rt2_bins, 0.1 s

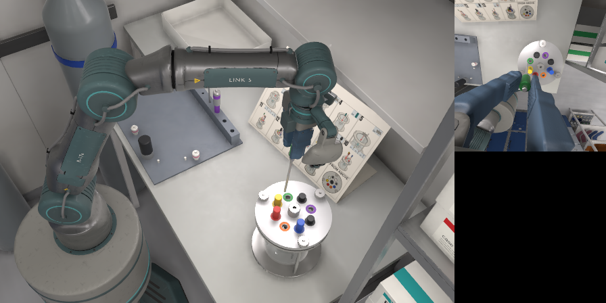R 357 -448 396, -1 1 -100, -58 -81 0, 17. Base. Camera -248 -668 1223, 50 34 -80, 56 -83 0

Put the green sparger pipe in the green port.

0 128 127 128 128 128 127 230 128 128 128
